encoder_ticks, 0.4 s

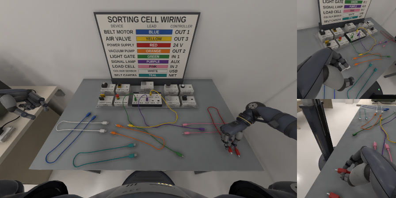R joints 31 75 -57 86 120 -95 -76, 281 -409 849, -61 0 -79, 0 100 0, 1, tips 15 35 125, 16 58 126, 7 44 64, -10 41 57, -22 41 52. L joints 43 107 -54 101 150 -72 -16, 340 410 1081, -41 -64 -65, -91 35 23, 16, tips 15 -25 125, 15 -68 125, 6 -43 75, -10 -40 66, -22 -39 60. Torso joints 711. Base. Head 0 50. Camera 126 0 1417, 64 0 -77, 0 -100 0
2406,2899,1399,3022,3418,972,1185,1,15,35,125,16,58,126,7,44,64,-10,41,57,-22,41,52,2542,3265,1435,3196,3760,1227,1872,16,15,-25,125,15,-68,125,6,-43,75,-10,-40,66,-22,-39,60,711,0,0,2048,2048,2622

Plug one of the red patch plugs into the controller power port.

2514,2890,1430,3136,3436,1007,1210,0,16,43,123,17,49,124,7,45,63,-10,43,57,-21,41,51,2542,3265,1434,3195,3760,1228,1871,16,15,-25,125,15,-69,125,6,-43,75,-10,-40,66,-21,-39,60,711,0,0,2048,2048,2622
